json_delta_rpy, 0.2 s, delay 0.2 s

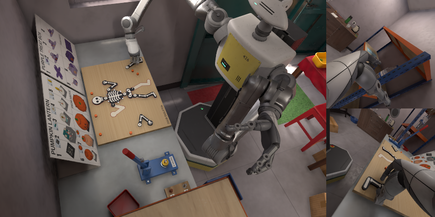R 437 -466 32, 1 4 -100, 27 96 4, 15, tips 16 29 122, 17 73 124, 7 47 80, -11 44 71. L 555 377 575, 99 -14 -3, -14 -99 7, 104, tips 9 10 133, 25 -112 135, 7 -113 135, -11 -113 131. Base. Camera 899 434 1108, -34 -40 -85, -85 51 11

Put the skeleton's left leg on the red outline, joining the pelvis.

{"right": {"position": {"x": 0.1, "y": -0.9, "z": -2.8}}, "left": {"position": {"x": -0.4, "y": 0.2, "z": 0.1}}}
